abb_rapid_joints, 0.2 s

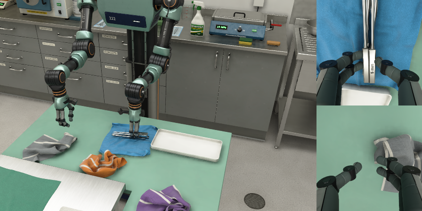R joints 35 -11 60 -2 -95 6, 595 -112 937, 0 12 -99, 100 1 0, 27, tips 0 -23 145, 12 21 147, -12 21 146. L joints 15 -6 82 -6 -97 10, 503 200 884, 0 0 -100, -99 -16 0, 19, tips 0 18 145, 12 -19 146, -12 -17 146. Torso joints 860. Base. Camera 1690 709 1884, -79 -27 -55, -32 95 1
T_ROB_R: MoveAbsJ [35.3,-11.0,59.8,-1.9,-94.5,5.8], vmax, fine, tool0;
T_ROB_R: g_MoveTo 26.9;
T_ROB_R: Set_thumb [0.0,-22.7,145.4];
T_ROB_R: Set_index [11.5,21.4,146.7];
T_ROB_R: Set_middle [-11.5,21.4,146.4];
T_ROB_L: MoveAbsJ [15.1,-5.7,82.2,-5.7,-96.9,10.1], vmax, fine, tool0;
T_ROB_L: g_MoveTo 19.0;
T_ROB_L: Set_thumb [0.0,18.2,145.1];
T_ROB_L: Set_index [11.5,-18.7,146.2];
T_ROB_L: Set_middle [-11.5,-17.2,146.3];
Set_torso [860.3];
Set_base [0.0,0.0,0.0];

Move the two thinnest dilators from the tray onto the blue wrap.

T_ROB_R: g_MoveTo 27.0;
T_ROB_R: Set_thumb [0.0,-22.6,145.5];
T_ROB_R: Set_index [11.5,22.0,146.7];
T_ROB_R: Set_middle [-11.5,21.5,146.2];
T_ROB_L: MoveAbsJ [15.5,-5.3,81.4,-4.8,-97.2,10.2], vmax, fine, tool0;
T_ROB_L: g_MoveTo 4.3;
T_ROB_L: Set_thumb [0.0,-4.0,134.7];
T_ROB_L: Set_index [11.5,-0.7,139.2];
T_ROB_L: Set_middle [-11.5,0.7,138.5];
Set_base [0.2,0.0,0.0];
